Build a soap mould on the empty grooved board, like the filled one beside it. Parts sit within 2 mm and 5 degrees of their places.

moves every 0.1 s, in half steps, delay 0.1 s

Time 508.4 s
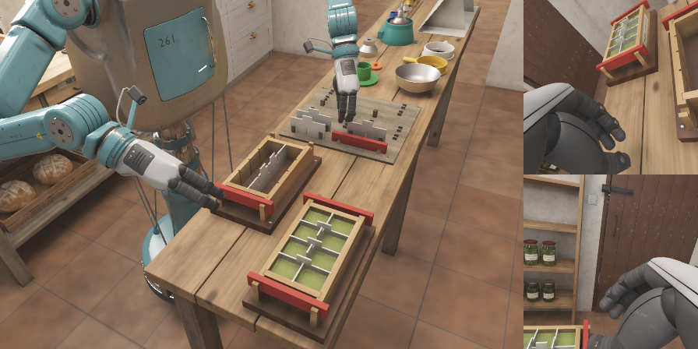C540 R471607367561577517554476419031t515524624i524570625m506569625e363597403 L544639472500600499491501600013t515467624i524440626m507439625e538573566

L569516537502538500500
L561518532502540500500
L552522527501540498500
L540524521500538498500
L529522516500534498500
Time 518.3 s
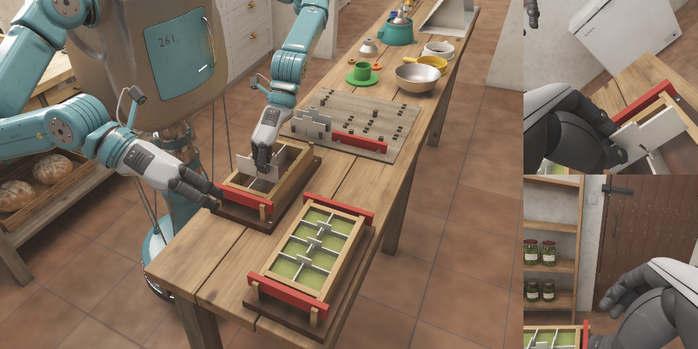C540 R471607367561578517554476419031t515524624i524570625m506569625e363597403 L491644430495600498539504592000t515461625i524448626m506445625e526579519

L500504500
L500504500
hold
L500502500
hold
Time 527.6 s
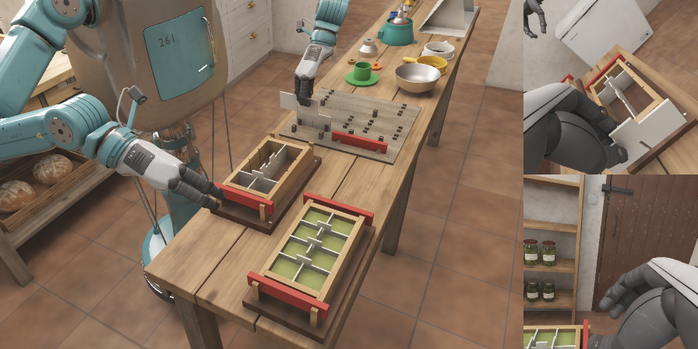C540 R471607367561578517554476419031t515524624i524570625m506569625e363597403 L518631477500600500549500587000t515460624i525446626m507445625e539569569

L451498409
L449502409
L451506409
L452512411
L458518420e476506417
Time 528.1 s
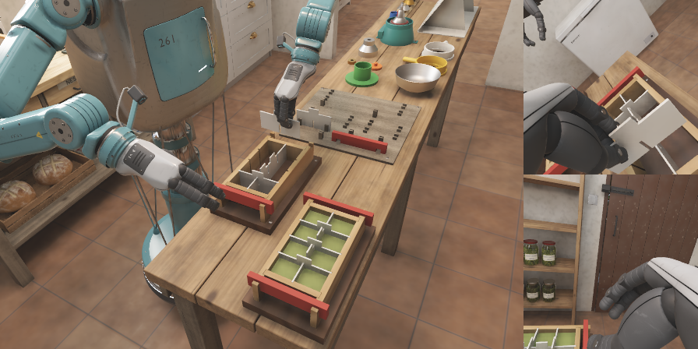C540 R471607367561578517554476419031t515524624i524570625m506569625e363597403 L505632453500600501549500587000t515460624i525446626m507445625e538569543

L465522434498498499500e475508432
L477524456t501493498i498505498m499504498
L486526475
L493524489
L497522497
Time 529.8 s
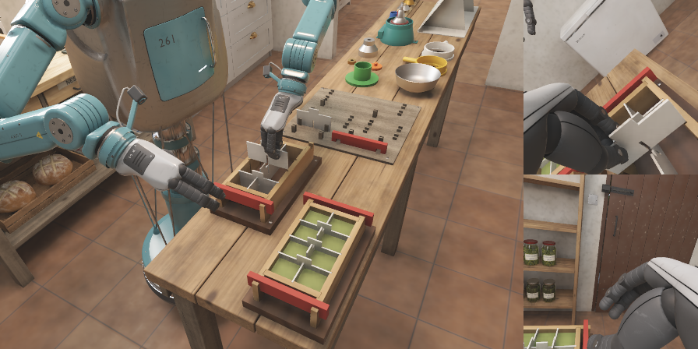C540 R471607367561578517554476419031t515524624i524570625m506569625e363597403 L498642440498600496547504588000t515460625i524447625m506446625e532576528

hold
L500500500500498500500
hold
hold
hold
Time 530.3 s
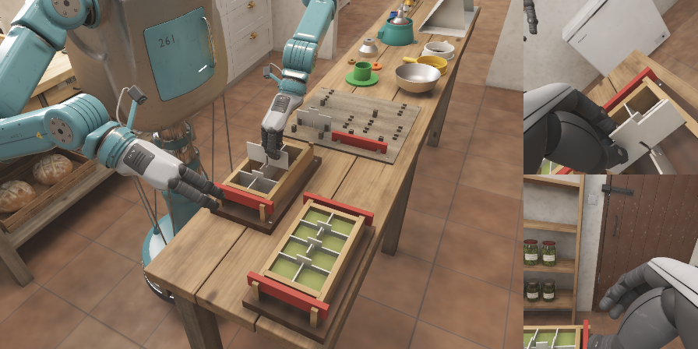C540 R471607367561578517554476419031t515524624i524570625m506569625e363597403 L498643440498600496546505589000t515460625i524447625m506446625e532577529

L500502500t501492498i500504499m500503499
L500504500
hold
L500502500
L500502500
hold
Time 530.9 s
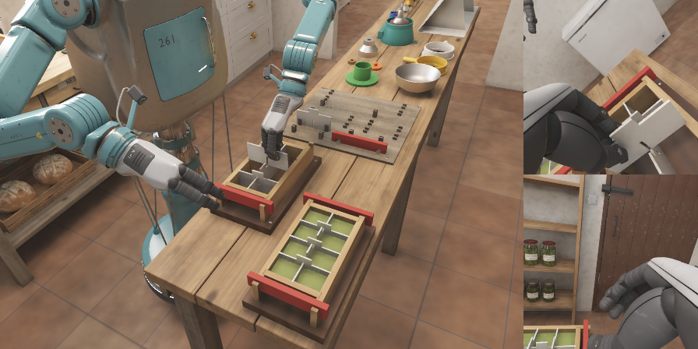C540 R471607367561578517554476419031t515524624i524570625m506569625e363597403 L498643440498600496546505589000t515460625i525447626m506445625e532577529

L500502500
L500502498
hold
hold
L500502500
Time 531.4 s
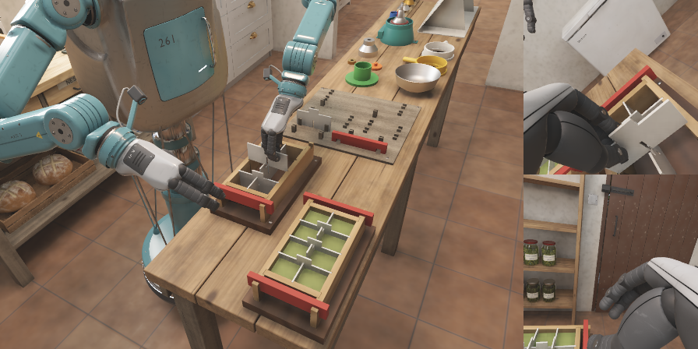C540 R471607367561578517554476419031t515524624i524570625m506569625e363597403 L498644440498600496546505589000t515460625i525447626m506445625e532577529

L500502502
L500504502
L500504502
L500506500
hold
hold
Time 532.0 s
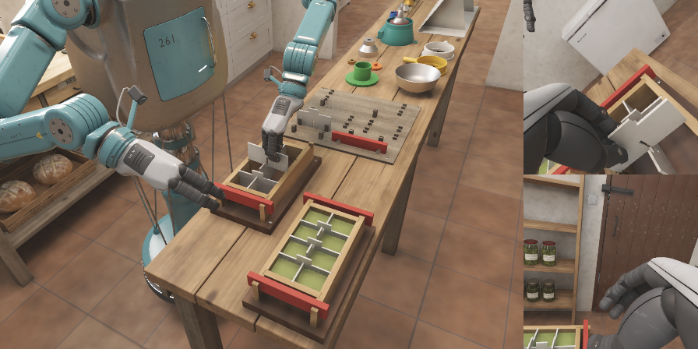C540 R471607367561578517554476419031t515524624i524570625m506569625e363597403 L498645440498600496546505589000t515460625i525447626m506445625e532578529

hold
hold
L498496500
L498490500
L500486500
L500486500
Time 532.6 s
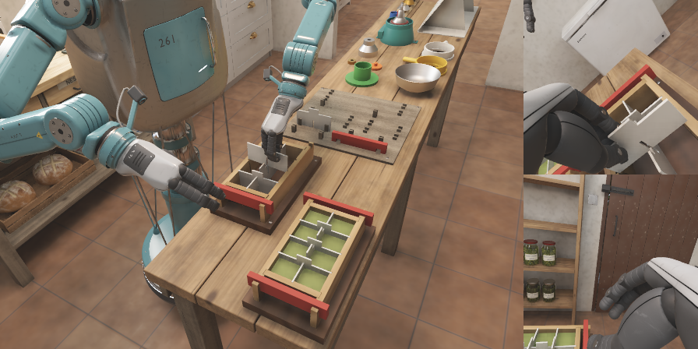C540 R471607367561578517554476419031t515524624i524570625m506569625e363597403 L498644440498600496546505589000t515460625i525447626m506445625e532578529

hold
L500498500497500497500
L500502500496498493500
L498502500496496493500e502488500
L498502500497496495500t502492498m500504498
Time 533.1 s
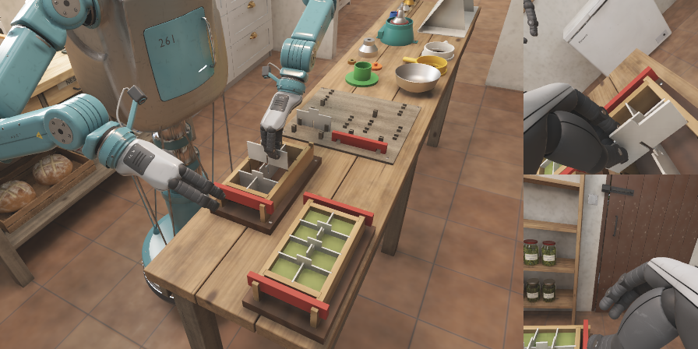C540 R471607367561578517554476419031t515524624i524570625m506569625e363597403 L498642440501600494546505589000t515460625i525447626m506445625e532576529

L498502500497498497500
hold
hold
hold
L500494500
L500490500
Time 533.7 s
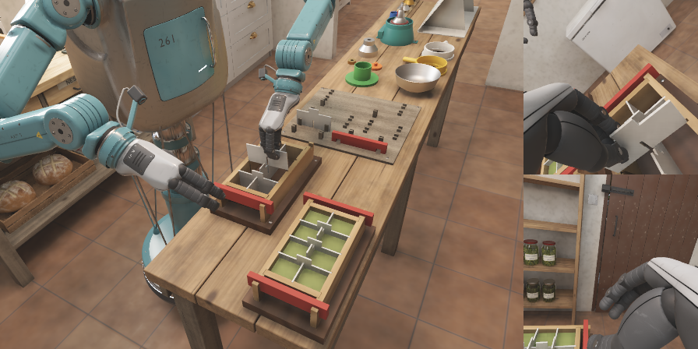C540 R471607367561578517554476419031t515524624i524570625m506569625e363597403 L498643440503600492544505590000t516460625i525447626m507445625e532575529

hold
L502500500502500501500
L502504500505500505500
L502506500505498505500
L500506500503498505500
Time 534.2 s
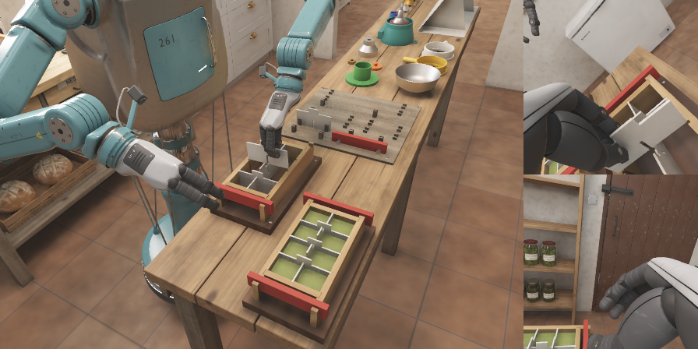C540 R471607367561578517554476419031t515524624i524570625m506569625e363597403 L498642440502600494544504590000t516460625i525447626m507445625e532575529

hold
hold
hold
L502502500502502500500
L502502500502502501500
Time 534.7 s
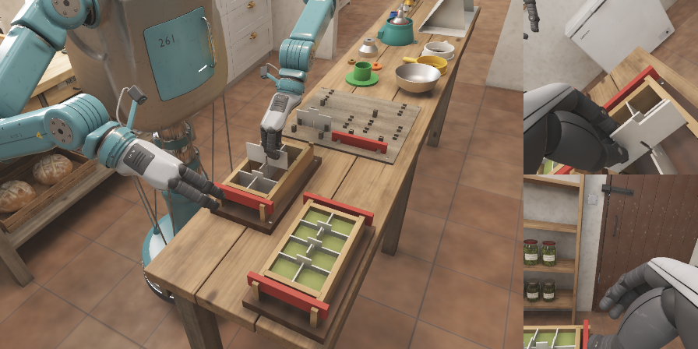C540 R471607367561578517554476419031t515524624i524570625m506569625e363597403 L498643440500600496543504590000t516460625i525447626m507445625e532575529

L501502498
L500502500
hold
L500502502
hold
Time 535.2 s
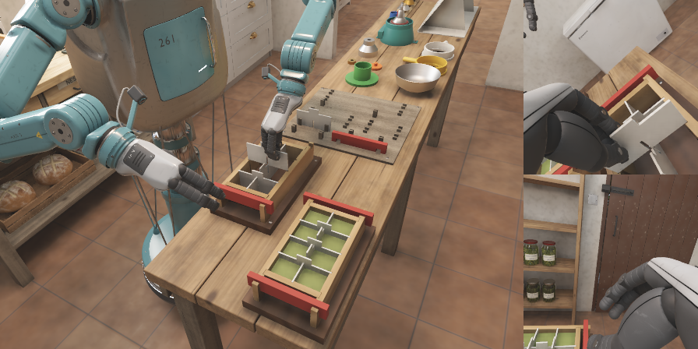C540 R471607367561578517554476419031t515524624i524570625m506569625e363597403 L498643440499600497544504590000t516460625i525447626m507445625e532576528

L500502498
hold
L498502499
L500502500
hold
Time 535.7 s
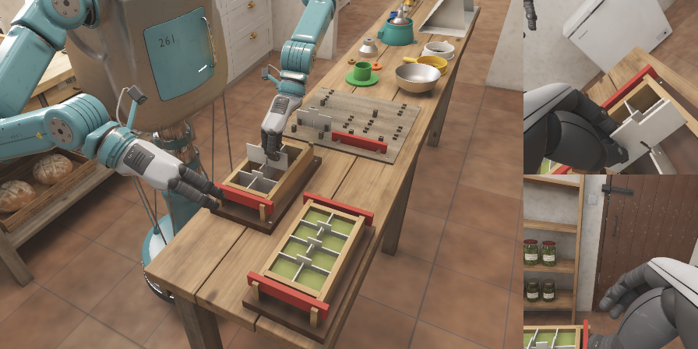C540 R471607367561578517554476419031t515524624i524570625m506569625e363597403 L498644440499600497544504590000t516460625i525447626m507445625e532576528

L502502501
L500504502
L500504500
L500506500
hold
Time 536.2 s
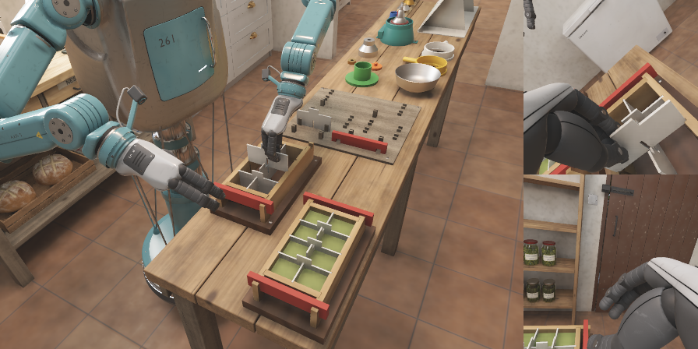C540 R471607367561578517554476419031t515524624i524570625m506569625e363597403 L498644440499600497544504590000t516460625i525447626m507445625e532577528

hold
hold
L500506500
L500514500
L500522500
L500524500
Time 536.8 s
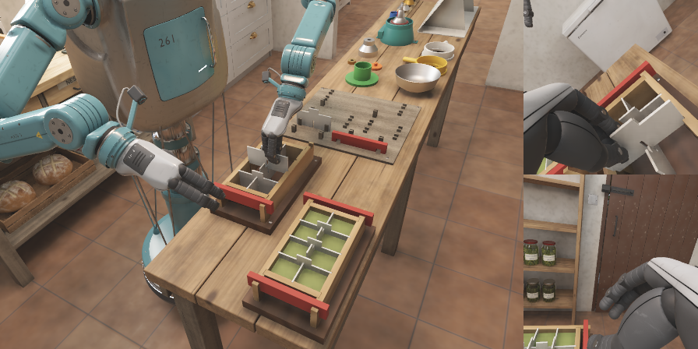C540 R471607367561578517554476419031t515524624i524570625m506569625e363597403 L498646440499600497544504590000t516460625i525447626m507445625e531578528

L500524500
L500524500
L500524500502502500500t503492497i498505498m499504498
L500524500e494506491
L500520500
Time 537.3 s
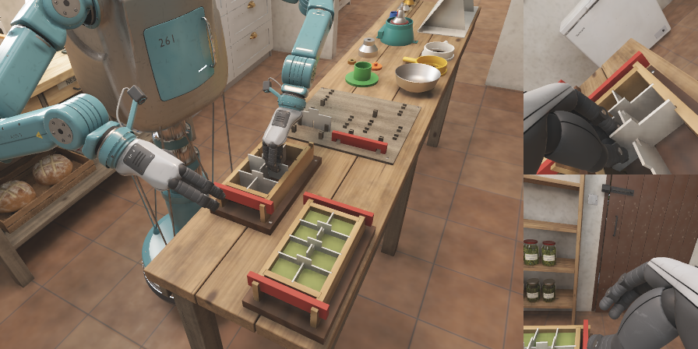C540 R471607367561578517554476419031t515524624i524570625m506569625e363597403 L498653440499600497544503590000t516460625i525447626m507445625e530582527

L500512500
L500508500
hold
hold
hold
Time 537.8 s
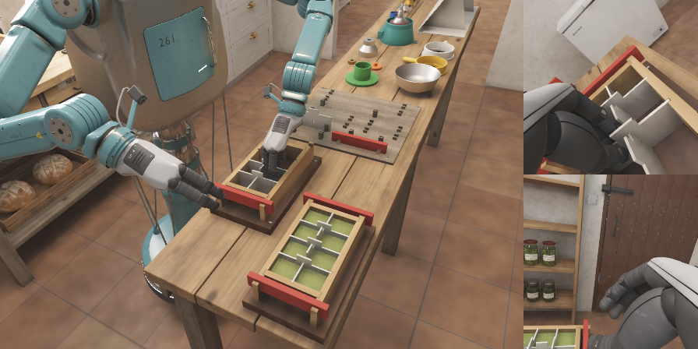C540 R471607367561578517554476419031t515524624i524570625m506569625e363597403 L498656440499600498545503589000t516460625i524447626m506446625e529583526

Lt501496499i499502499m500502499
Lt500499500i500501500m500501500
Lt500501500i500499500m500499500
Lt500502500i500498500m500498500
Lt500502500i500497500m500497500
Lt500503500i500497500m500497500
Lt500505500i500494500m500495500
Lm500497500
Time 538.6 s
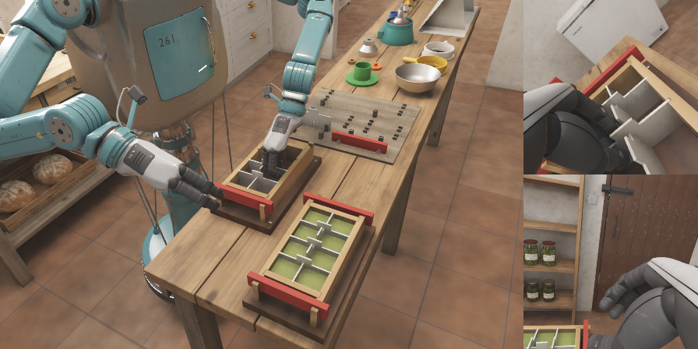C540 R471607367561578517554476419031t515524624i524570625m506569625e363597403 L498656440499600498545503589006t515464625i524443626m506442625e529583526

Li500497500
Lm500499500
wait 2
L500492500
L500480500
L500464500
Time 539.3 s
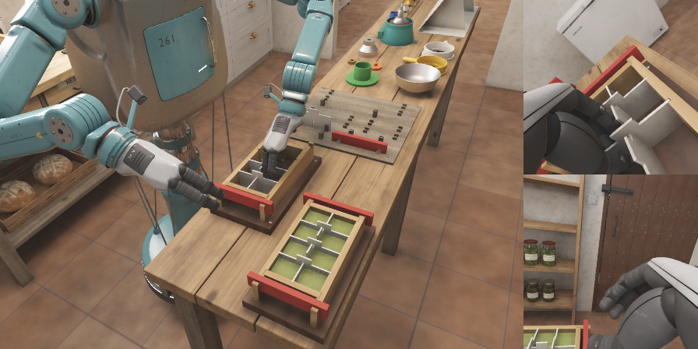C540 R471607367561578517554476419031t515524624i524570625m506569625e363597403 L498655440499600498545503589013t516467625i524439626m506439625e529582526

L498448500
L504442509
L514448523
L526460547502502500500
L537472567e528472565
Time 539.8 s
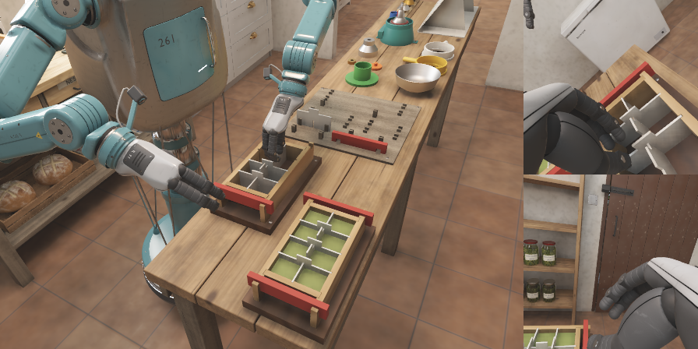C540 R471607367561577517554476419031t515524624i524570625m506569625e363597403 L499643443499600497545503589013t516467625i524439626m506439625e533576530

L544482578
L545490582502502500500
L545494584
L547498583
L547502583500502502500
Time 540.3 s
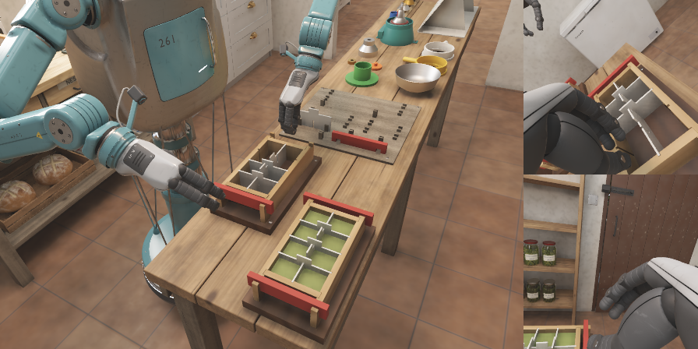C540 R471607367561577517554476419031t515524624i524570625m506569625e363597403 L510638463500600498546502589013t516467625i524439626m506439625e539571551

L547506583e498494583
L545508584502502500500
L545510584
L545516582502502500500
L544520578
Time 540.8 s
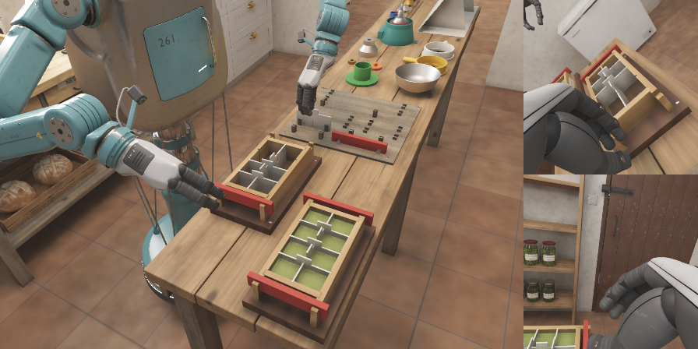C540 R471607367561577517554476419031t515524624i524570625m506569625e363597403 L522640485500600499547501588013t516467625i524439626m506439625e538571574

L539524569502502500500
L532526556
L522528538502502500500
L513526521
L506520509
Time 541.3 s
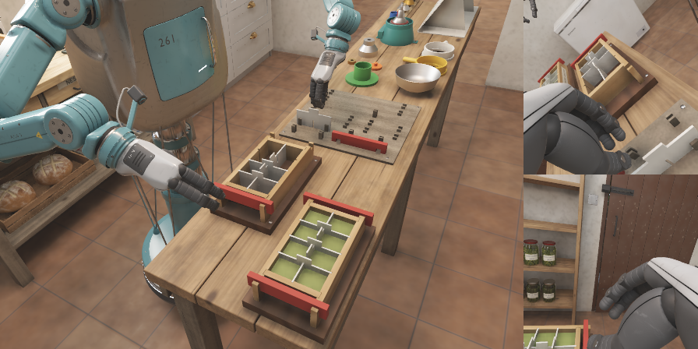C540 R471607367561578517554476419031t515524624i524570625m506569625e363597403 L532646501500600499549501587013t516467625i524439626m506439625e533573587

hold
L500504500
hold
hold
hold
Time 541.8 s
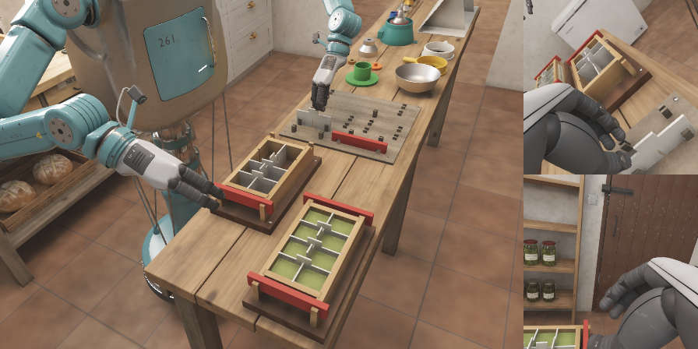C540 R471607367561578517554476419031t515524624i524570625m506569625e363597403 L532649503500600500549500587013t516467625i524439626m506439625e533574587

L496504501
L496510501
L496518501
L500526500e503504489
L500534500
L500536500
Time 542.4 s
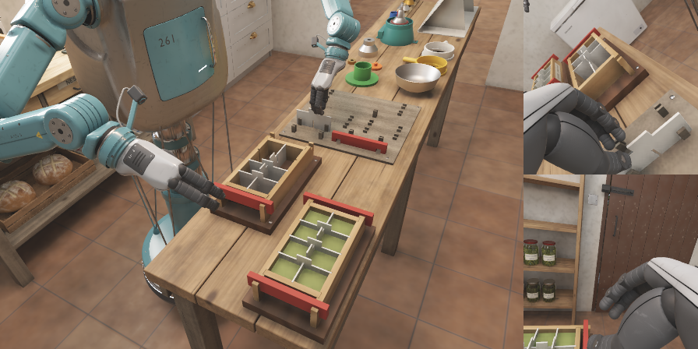C540 R471607367561578517554476419031t515524624i524570625m506569625e363597403 L532652503500600500549500587013t516467625i524439626m506439625e533574586

L500530500
L500520500
hold
L500504500
hold
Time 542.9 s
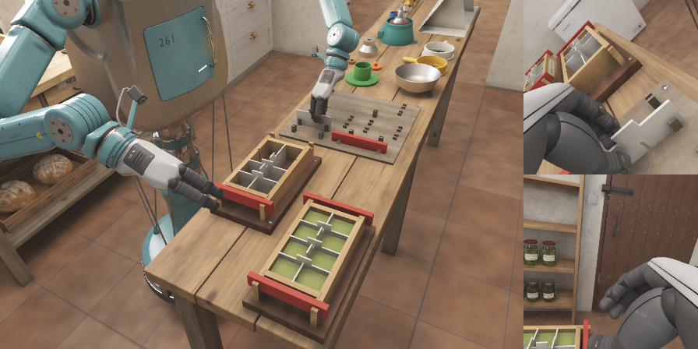C540 R471607367561578517554476419031t515524624i524570625m506569625e363597403 L532659503500600500549500587013t516467625i524439626m506439625e534577584

L500500500
Lt500495500i500504500m500503500
Lt500493500i500506500m500505500
Li500506499
Lt500493499i500507499m500505500
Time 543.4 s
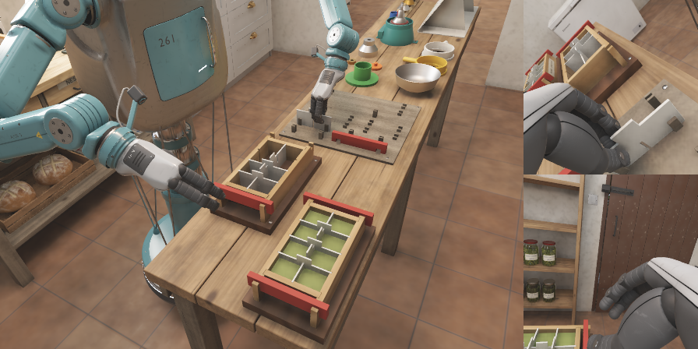C540 R471607367561578517554476419031t515524624i524570625m506569625e363597403 L532659503500600500549500587005t516463625i524443626m506442625e534577584

L500498500t500498499i500506500m500505500
L500492500i500502500m500505500
L500486500t500495498i499501499m500501499
L500474500t500490497i498503497m500501498
L500460500t501488497i499501498
